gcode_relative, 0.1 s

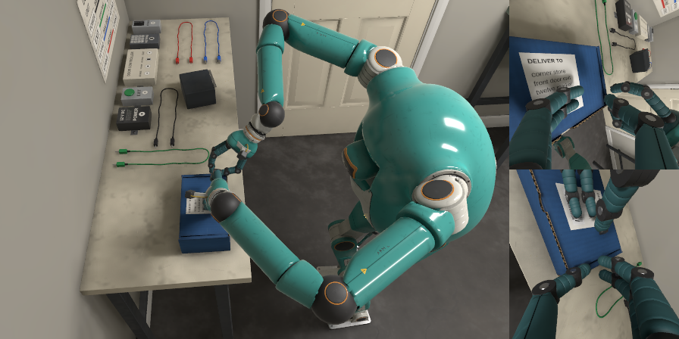R 544 -63 103, 68 19 -71, 73 -27 62, 10, tips 0 -14 145, 12 14 147, -12 14 146. L 563 11 117, 16 -74 -65, -24 -67 70, 33, tips 0 24 146, 12 -23 147, -12 -30 148. Base. Camera 520 691 1047, -7 -62 -78, -100 10 1

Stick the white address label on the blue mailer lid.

T1 G91 G1 X0.0 Y0.0 Z0.0 A0.0 B0.0 C0.0 S27.4
T2 G91 G1 X11.8 Y-0.5 Z1.1 A0.0 B0.0 C0.0 S36.0
T2 M100 (middle) 0.0 2.1 0.0
